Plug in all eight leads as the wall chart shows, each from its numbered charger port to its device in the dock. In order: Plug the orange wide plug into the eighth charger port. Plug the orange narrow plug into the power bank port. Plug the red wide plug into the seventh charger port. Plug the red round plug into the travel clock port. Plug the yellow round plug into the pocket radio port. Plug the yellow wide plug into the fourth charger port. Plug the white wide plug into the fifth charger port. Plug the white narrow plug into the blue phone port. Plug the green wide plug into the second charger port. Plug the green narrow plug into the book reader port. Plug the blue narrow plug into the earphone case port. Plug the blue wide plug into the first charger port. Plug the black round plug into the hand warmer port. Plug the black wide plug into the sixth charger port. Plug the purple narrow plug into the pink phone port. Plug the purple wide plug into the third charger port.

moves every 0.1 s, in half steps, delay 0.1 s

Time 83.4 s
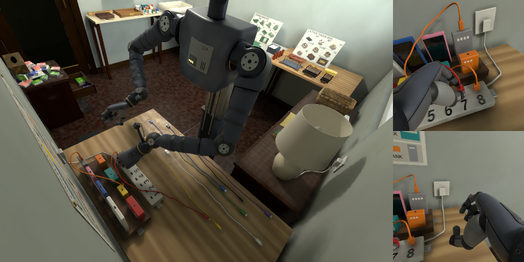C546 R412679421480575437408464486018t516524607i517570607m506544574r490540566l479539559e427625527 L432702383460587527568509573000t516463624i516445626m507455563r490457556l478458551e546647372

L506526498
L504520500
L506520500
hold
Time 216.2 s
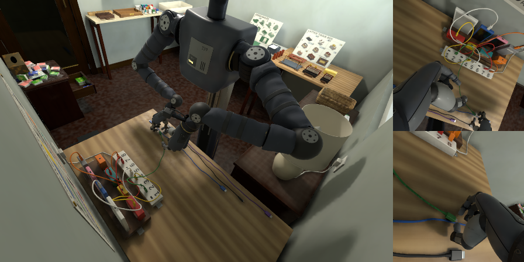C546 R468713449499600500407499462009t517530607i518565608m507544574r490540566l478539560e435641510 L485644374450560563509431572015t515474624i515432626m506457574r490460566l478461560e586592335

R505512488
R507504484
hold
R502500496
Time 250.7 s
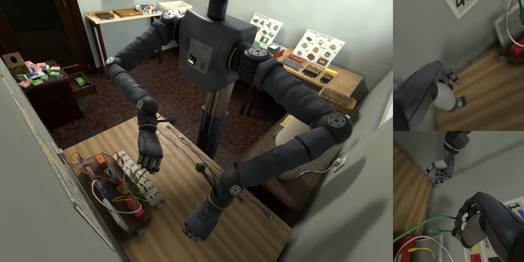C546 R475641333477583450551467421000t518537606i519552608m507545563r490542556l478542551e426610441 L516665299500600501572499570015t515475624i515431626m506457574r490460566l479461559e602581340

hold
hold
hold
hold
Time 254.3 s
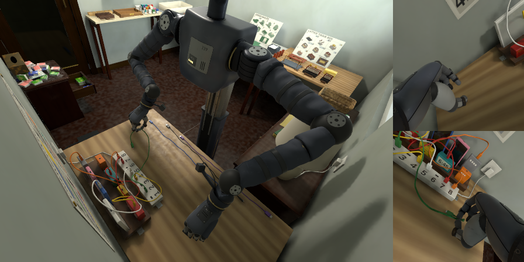C546 R447689423500600500428500430000t518537606i519551608m507545563r490543556l478542551e429635514 L516665299500600501572499570015t515475624i515431626m506457574r490460566l479461559e602581340

R524540474
R526540474
R526540474
R523538476
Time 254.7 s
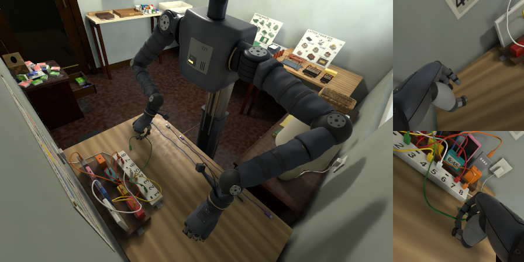C546 R452698418500600500428500430000t518537606i519551608m507545563r490543556l478542551e434641508 L516665299500600501572499570015t515475624i515431626m506457574r490460566l479461559e602581340

R519538479
R517538481
R517538483
R515536485e515512479
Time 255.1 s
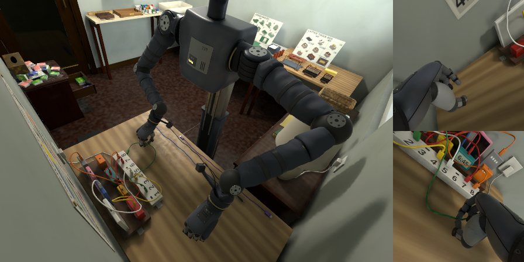C546 R457706413500600500429500430000t518537606i519551608m507545563r490543556l478542551e439645503 L516665299500600501571499570015t515475624i515431626m506457574r490460566l479461559e602581340

R515534487
R507520491
hold
R500500500
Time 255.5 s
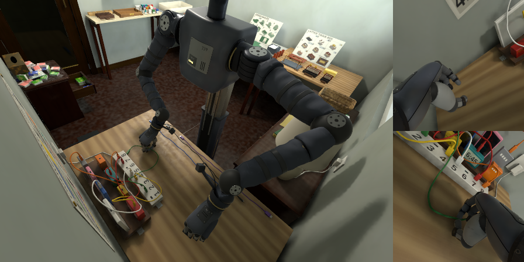C546 R460713410500600500429500430000t518537606i519551608m507545563r490543556l478542551e442648499 L516665299500600501572499570015t515475624i515431626m506457574r490460566l479461559e602581340

hold
R502500502500502500500
R514500505500512500500
R529500510500524500500
R539500512500532500500
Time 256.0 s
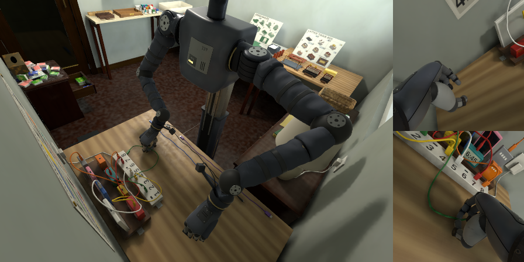C546 R461713411500600500426500433000t518537606i519551608m507545563r490543556l478542551e444649499 L516665299500600501572499570015t515475624i515431626m506457574r490460566l479461559e602581340

R541502513500536500500
R535502510500538500500e553522483
R524502504500538500500e547518477
R516500499500538500500
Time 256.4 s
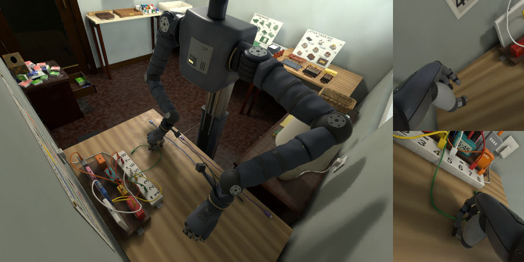C546 R469713414500600500412500453000t518537606i519551608m507545563r490543556l478542551e455654497 L517665299500600501572499570015t515475624i515431626m506457574r490460566l479461559e602581340

R516500499502538500500
R516500499502538500500
R516500499500536500500
R514500499500528500500
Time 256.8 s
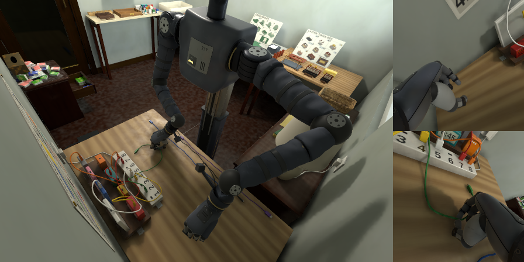C546 R472714413500600500402500480000t518537606i519551608m507545563r490543556l478542551e465657493 L516665299500600501572499570015t515475624i515431626m506457574r490460566l479461559e602581340

R508500499500520502500
R504500500500512502500
R500500500502504500500
hold
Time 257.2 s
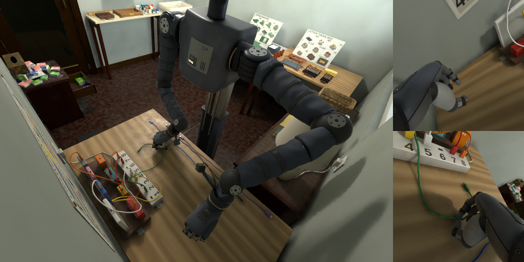C546 R474714413499600500400499496000t518537606i519551608m507545563r490543556l478542551e471658490 L516665299500600501572499570015t515475624i515431626m506457574r490460566l479461559e602581340

R500500500
hold
Re486498495
R500500498498500500500e461492484
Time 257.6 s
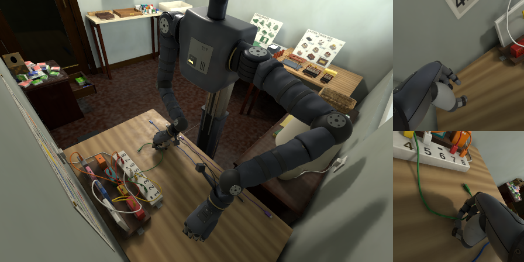C546 R474714413500600501400500496000t518537606i519551608m507545563r490543556l478542551e471658489 L516665299500600501572499570015t515475624i515431626m506457574r490460566l479461559e602581340

Re444488474
Re442484468
Re444482466
R504500498502498498500e452482463
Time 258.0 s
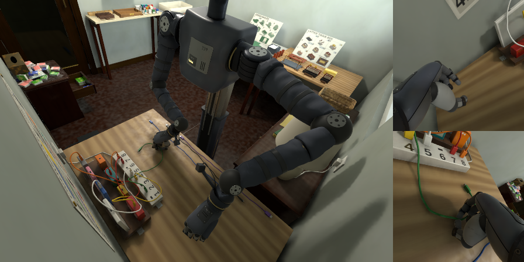C546 R474714413499600499400499496000t518537606i519551608m507545563r490543556l478542551e462656484 L516665299500600501571499570015t515475624i515431626m506457574r490460566l479461559e602581340

R517500479502488498500e477488461
R531498460502480500500e501494458
R541498445500474500500
R544500441500470500500
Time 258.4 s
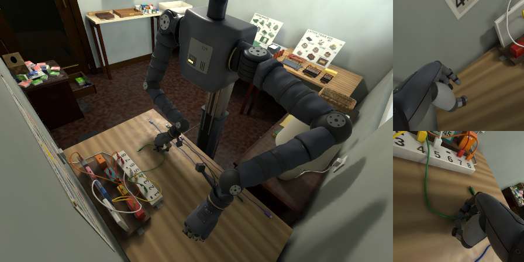C546 R477714409500600500401500488000t518537606i519551608m507545563r490543556l478542551e457653476 L516665299500600501572499570015t515475624i515431626m506457574r490460566l479461559e602581340

R544500441500470500500
R544498441500470500500
R544498441500470498500e517488453
R544498441498470498500e517486451
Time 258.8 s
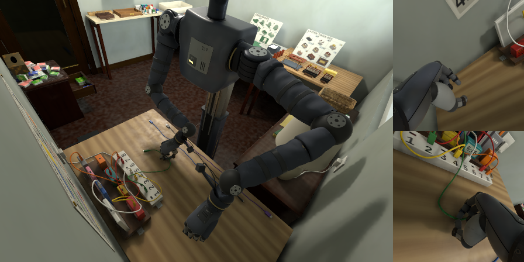C546 R487714396499600501406500467000t518537606i519551608m507545563r490543556l478542551e461652466 L516665299500600501571499570015t515475624i515431626m506457574r490460566l479461559e602581340

R544500441498470500500e519486455
R542500443500472500500e521488457
R537498454500476500500e518488463
R526498466498482500500e508486469
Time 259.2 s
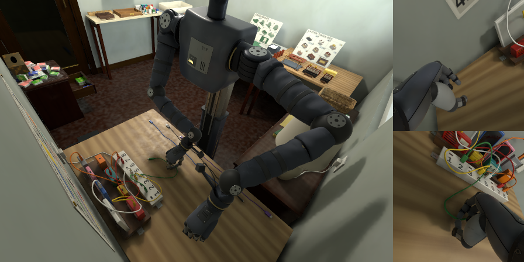C546 R497714384500600501415500448000t518537606i519551608m507545563r490543556l478542551e466649456 L516665299500600501572499570015t515475624i515431626m506457574r490460566l479461559e602581340

R513500483e501488482
R504500496500498498500
hold
hold
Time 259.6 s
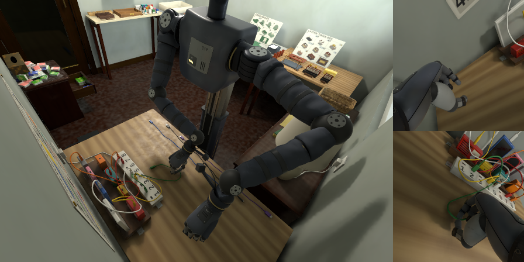C546 R500714379500600500419500441000t518537606i519551608m507545563r490543556l478542551e467647452 L516665299500600501571499570015t515475624i515431626m506457574r490460566l479461559e602581340

hold
R509500511
R518500525
R522500531
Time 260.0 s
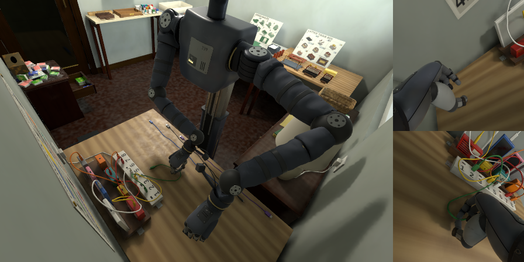C546 R501714380500600500419500441000t518537606i519551608m507545563r490543556l478542551e467647452 L516665299500600501572499570015t515475624i515431626m506457574r490460566l479461559e602581340

R520500527
R513500517
hold
hold
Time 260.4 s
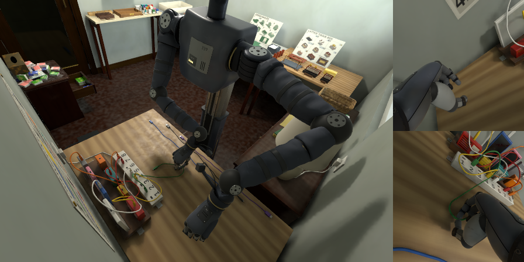C546 R505714385500600500419500441000t518537606i519551608m507545563r490543556l478542551e468649455 L516665299500600501572499570015t515475624i515431626m506457574r490460566l479461559e602581340

hold
hold
R500500500t500505497i501496497m500499502r500500501l500500501
Rt500499499i500504499m500498504r500499502l501499503
Rt499493500i498511500m500497507r500499505l501498507
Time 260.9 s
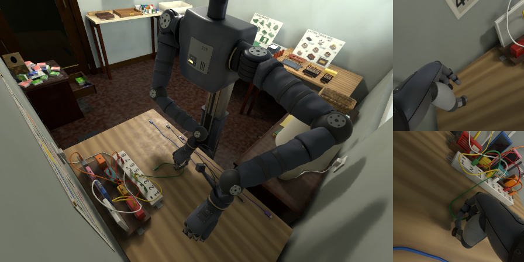C546 R505714385500600500419500441000t518537606i519552608m507545563r490542556l478542551e468649455 L516665299500600501572499570015t515475624i515431626m506457574r490460566l479461559e602581340

Rt499492501i498512500m500500506r500498508l500498505
Rt500493501m500500505
Rt500497500m500501505r500499504l500500502
Rr500500502
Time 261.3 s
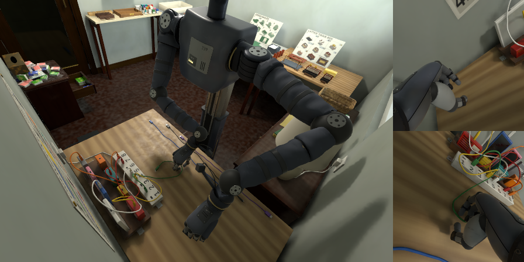C546 R505714385500600500419500441008t517530606i518564607m507543571r490540564l478539557e468649455 L516665299500600501572499570015t515475624i515431626m506457574r490460566l479461559e602581340

Rl501500502
hold
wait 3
R500482500
R500460500e497506510
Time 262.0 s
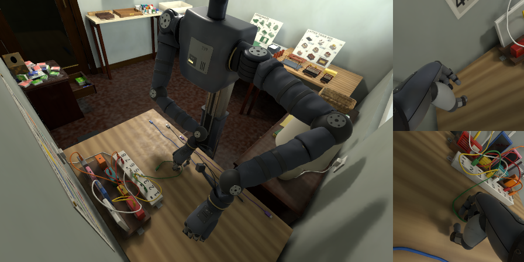C546 R505714385500600500419500441010t517529606i518565607m507543574r490540566l479539559e468649455 L516665299500600501572499570015t515475624i515431626m506457574r490460566l479461559e602581340

R492448503500498500500e489506517
R481450509500494500500
R467452514500484500500
R455456519500474500500
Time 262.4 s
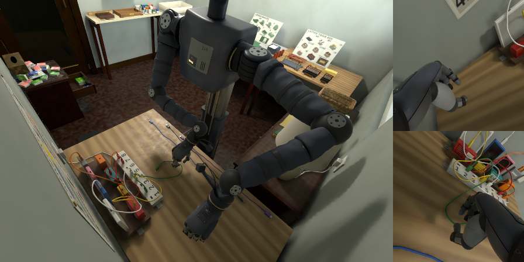C546 R503704386500600500420500439010t517529606i518565607m507543574r490540566l479539559e465650458 L517665299500600501572499570015t515475624i515431626m506457574r490460566l479461559e602581340

R445456522500468500500
R439456524500466500500e406472530
R438456526500466500500e404464532
R438456526500466500500e408458538
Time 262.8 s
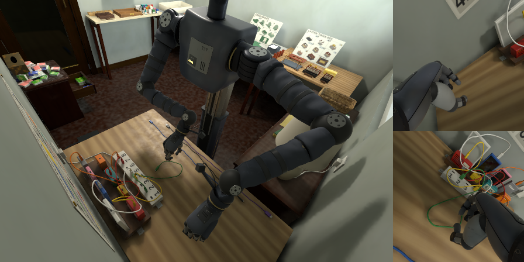C546 R492695390500600500435500424010t517529606i518565607m507544574r490540566l479539559e448646463 L516665299500600501572499570015t515475624i515431626m506457574r490460566l479461559e602581340

R440456526500466500500e415454542
R441456524500468500500e421450543
R451464519500474500500e436456536
R463474514500482500500
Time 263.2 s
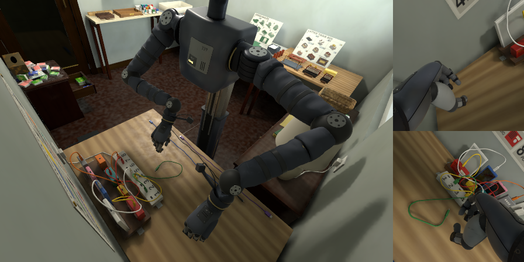C546 R479685395500600500456500410010t517529606i518565607m507544574r490540566l479539559e429636472 L516665299500600501572499570015t515475624i515431626m506457574r490460566l479461559e602581340

R481486509500490500500
R492494503
hold
hold
